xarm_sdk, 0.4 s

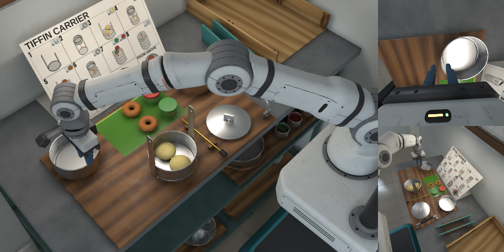R 557 523 105, 0 0 -100, 100 -2 0, 25. Base. Camera -125 806 1105, 44 -43 -79, -70 -71 0
arm.set_servo_cartesian([556.6, 523.3, 105.3, 179.9, 0.2, 88.7])
arm.set_gripper_position(191)
base.move(0.0, 0.0, 0.0)

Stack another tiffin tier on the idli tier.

arm.set_servo_cartesian([556.7, 523.2, 64.0, 179.9, 0.2, 88.7])
base.move(0.1, 0.0, 0.0)
